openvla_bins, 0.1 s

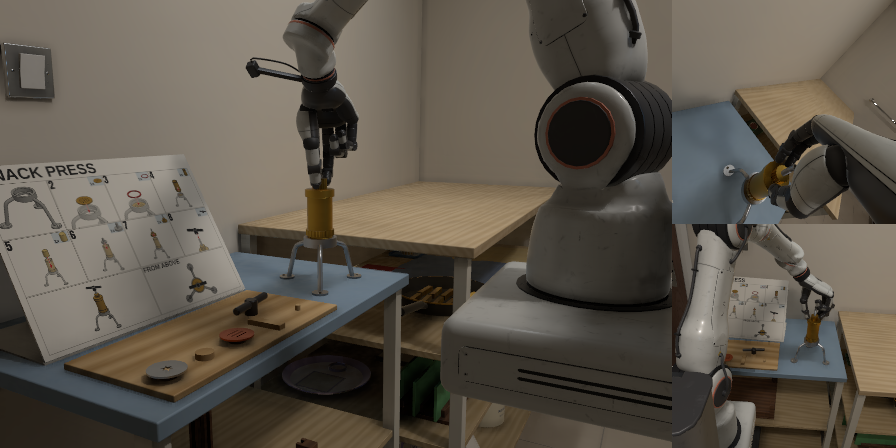R -36 -95 1172, 2 99 16, 15 -16 98, 36, tips 21 38 176, 34 95 178, 9 96 178, -14 57 93, -30 56 85. Base. Camera 324, 0 -99 -17

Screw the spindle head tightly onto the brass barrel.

129 128 127 128 107 124 68 128 128 128 128 128 128 128 128 128 128 128 128 128 128 128 128 128 128
